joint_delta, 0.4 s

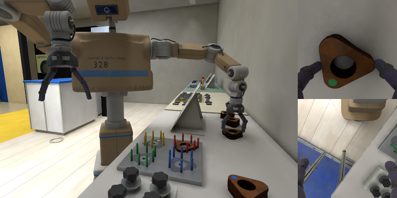R joints 115 19 -100 101 -83 22 81, 375 -163 267, 0 0 -100, 0 100 0, 126, tips 0 -74 146, 0 74 147. L joints 89 85 -123 82 -56 4 -7, 236 616 34, 0 0 -100, 10 99 0, 87, tips 0 54 146, 0 -50 146. Torso joints 613. Base. Camera 984 -7 352, -96 21 -17, 21 98 0

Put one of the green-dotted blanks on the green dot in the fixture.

R500502500501500500499500i500500500 L538467547558417469585484t500479499i500531497 B500500500
